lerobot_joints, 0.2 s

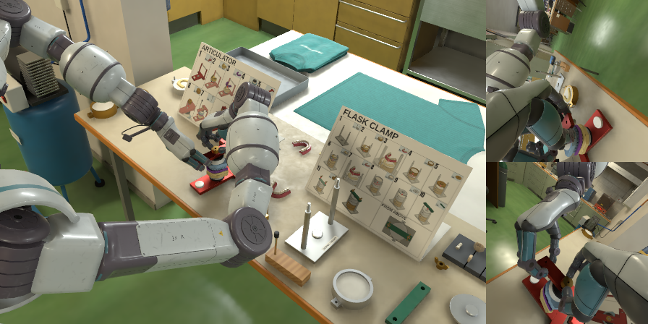R joints 79 16 -54 76 87 -85 -57, 731 81 125, -1 2 -100, -28 96 2, 10, tips 24 36 134, 27 76 136, 8 56 88. L joints 122 50 -127 119 52 -16 -11, 656 82 122, 58 -4 -81, 7 100 0, 26, tips 22 -34 153, 30 -80 155, 6 -81 154. Torso joints 511. Base. Camera -7 -818 1051, 53 55 -64, 72 -69 0
{"right_j1.pos": 78.9, "right_j2.pos": 16.0, "right_j3.pos": -54.3, "right_j4.pos": 75.9, "right_j5.pos": 87.2, "right_j6.pos": -85.3, "right_j7.pos": -57.1, "right_grip.pos": 8, "right_thumb_x.pos": 23.6, "right_thumb_y.pos": 35.5, "right_thumb_z.pos": 134.1, "right_index_x.pos": 26.5, "right_index_y.pos": 76.0, "right_index_z.pos": 135.8, "right_middle_x.pos": 8.5, "right_middle_y.pos": 55.7, "right_middle_z.pos": 87.6, "left_j1.pos": 122.3, "left_j2.pos": 49.5, "left_j3.pos": -126.6, "left_j4.pos": 119.4, "left_j5.pos": 52.3, "left_j6.pos": -16.5, "left_j7.pos": -10.7, "left_grip.pos": 22, "left_thumb_x.pos": 21.6, "left_thumb_y.pos": -33.6, "left_thumb_z.pos": 152.9, "left_index_x.pos": 29.5, "left_index_y.pos": -80.3, "left_index_z.pos": 154.6, "left_middle_x.pos": 5.8, "left_middle_y.pos": -80.5, "left_middle_z.pos": 154.4, "t1.pos": 511.0, "forward.pos": 0.0, "left.pos": 0.0, "turn_left.pos": 0.0}

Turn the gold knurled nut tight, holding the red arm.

{"right_j1.pos": 78.8, "right_j2.pos": 16.1, "right_j3.pos": -54.3, "right_j4.pos": 76.1, "right_j5.pos": 87.1, "right_j6.pos": -85.2, "right_j7.pos": -57.0, "right_grip.pos": 12, "right_thumb_x.pos": 24.6, "right_thumb_y.pos": 32.5, "right_thumb_z.pos": 133.1, "right_index_x.pos": 26.8, "right_index_y.pos": 79.4, "right_index_z.pos": 134.9, "right_middle_x.pos": 8.5, "right_middle_y.pos": 55.7, "right_middle_z.pos": 87.8, "left_j1.pos": 122.3, "left_j2.pos": 49.6, "left_j3.pos": -126.6, "left_j4.pos": 119.4, "left_j5.pos": 52.3, "left_j6.pos": -16.6, "left_j7.pos": -10.7, "left_grip.pos": 10, "left_thumb_x.pos": 24.3, "left_thumb_y.pos": -51.4, "left_thumb_z.pos": 148.0, "left_index_x.pos": 29.2, "left_index_y.pos": -68.0, "left_index_z.pos": 150.8, "left_middle_x.pos": 6.0, "left_middle_y.pos": -75.5, "left_middle_z.pos": 152.9, "t1.pos": 511.0, "forward.pos": 0.0, "left.pos": 0.2, "turn_left.pos": 0.0}
